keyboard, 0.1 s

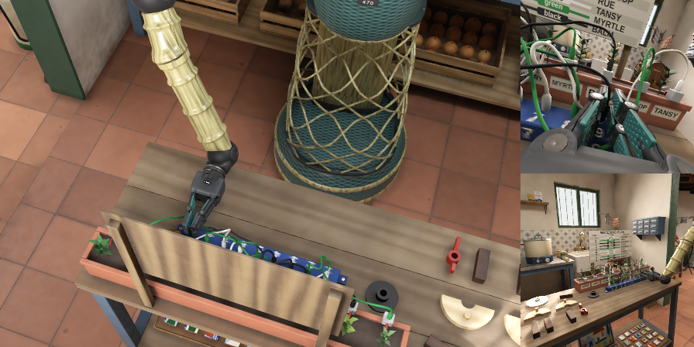R -183 1437 721, -32 2 -95, -95 1 32, 11. Base. Camera 2308, 0 85 52, 100 0 0

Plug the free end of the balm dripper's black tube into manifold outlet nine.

> x11
